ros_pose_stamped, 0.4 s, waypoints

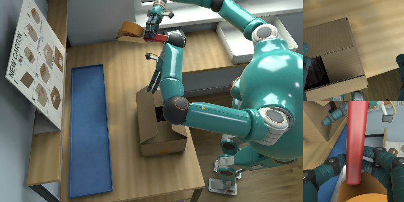R 584 -154 340, 3 92 -39, 14 38 91, 16, tips 0 -17 145, 12 17 146, -12 15 146. L 529 5 245, 34 1 -94, 3 -100 0, 126, tips 0 75 145, 12 -74 147, -12 -74 147. Base. Camera 340 762 1144, 16 -56 -81, -97 -24 -2
right_pose: {position: {x: 0.5837, y: -0.1536, z: 0.3402}, orientation: {x: -0.064, y: -0.831, z: -0.552, w: 0.026}}
right_gripper: {position: 0.0159}
right_thumb: {thumb_x: 0.0000, thumb_y: -0.0167, thumb_z: 0.1446}
right_index: {index_x: 0.0115, index_y: 0.0174, index_z: 0.1461}
right_middle: {middle_x: -0.0115, middle_y: 0.0152, middle_z: 0.1455}
left_pose: {position: {x: 0.5289, y: 0.0047, z: 0.2449}, orientation: {x: -0.985, y: -0.017, z: -0.174, w: 0.001}}
left_gripper: {position: 0.1261}
left_thumb: {thumb_x: 0.0000, thumb_y: 0.0750, thumb_z: 0.1454}
left_index: {index_x: 0.0115, index_y: -0.0740, index_z: 0.1465}
left_middle: {middle_x: -0.0115, middle_y: -0.0739, middle_z: 0.1468}
base: {forward: 0.0000, left: 0.0000, turn_left: 0.000}

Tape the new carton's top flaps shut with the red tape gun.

right_pose: {position: {x: 0.5831, y: -0.1532, z: 0.3416}, orientation: {x: -0.061, y: -0.832, z: -0.551, w: 0.022}}
right_gripper: {position: 0.0005}
right_thumb: {thumb_x: 0.0000, thumb_y: 0.0083, thumb_z: 0.1320}
right_index: {index_x: 0.0115, index_y: -0.0043, index_z: 0.1370}
right_middle: {middle_x: -0.0115, middle_y: -0.0015, middle_z: 0.1378}
left_pose: {position: {x: 0.5282, y: 0.0053, z: 0.2453}, orientation: {x: -0.984, y: -0.017, z: -0.175, w: 0.000}}
left_thumb: {thumb_x: 0.0000, thumb_y: 0.0754, thumb_z: 0.1452}
left_index: {index_x: 0.0115, index_y: -0.0738, index_z: 0.1465}
left_middle: {middle_x: -0.0115, middle_y: -0.0738, middle_z: 0.1469}
base: {forward: -0.0320, left: 0.0651, turn_left: -0.046}
